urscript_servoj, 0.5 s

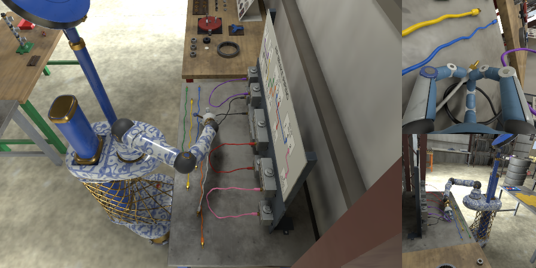R joints 34 91 69 108 -50 25 2, 445 322 32, -11 80 -59, 82 40 41, 8, tips 0 -14 133, 8 4 128, -9 10 133. Torso joints 572. Base. Camera 475 -745 1305, -4 59 -81, 100 3 -3
servoj([0.6000, 1.5801, 1.1975, 1.8814, -0.8796, 0.4419, 0.0359])
rq_move(241)
set_thumb([0.000, -0.014, 0.133])
set_index([0.008, 0.004, 0.128])
set_middle([-0.009, 0.010, 0.133])
set_torso([0.572])
set_base([0.000, 0.000, 0.0000])

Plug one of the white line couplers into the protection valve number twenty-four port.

servoj([0.5244, 1.1000, 1.0272, 2.1440, -0.8415, 0.1029, 0.4394])
rq_move(255)
set_thumb([0.000, -0.008, 0.129])
set_index([0.008, 0.005, 0.128])
set_middle([-0.004, 0.003, 0.128])
set_base([0.000, 0.000, -0.0004])
